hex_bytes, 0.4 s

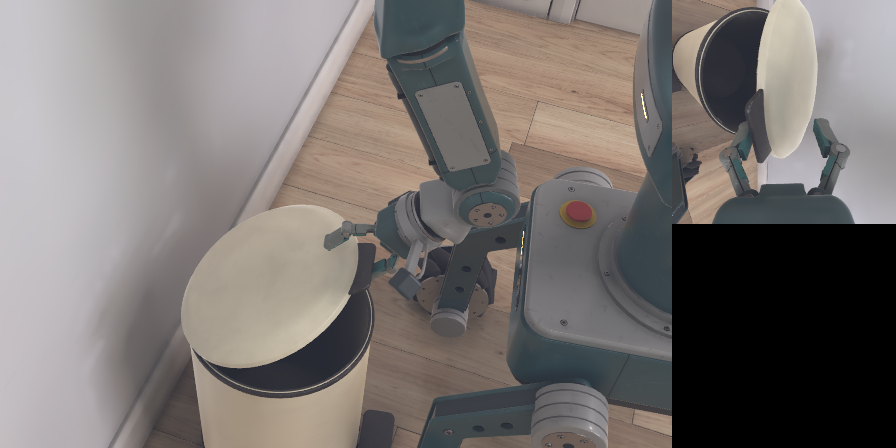R 54 906 696, -70 72 5, -71 -70 11, 58. Camera 1390, 3 77 64, 100 -4 0

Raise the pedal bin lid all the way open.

804C157299F484083DA75
